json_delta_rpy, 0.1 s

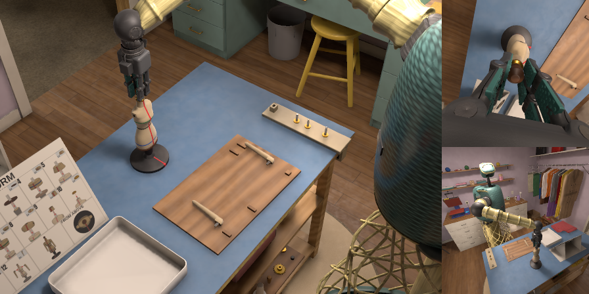R 828 -328 304, 1 -1 -100, -90 44 -2, 21. Base. Camera 445 940 1400, 8 -69 -72, -100 -9 -2

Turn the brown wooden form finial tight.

{"arm": {"position": {"x": 0.2, "y": 0.4, "z": 0.0}, "rotation": {"roll": -0.1, "pitch": -0.1, "yaw": -5.7}, "grip": 0.14}}
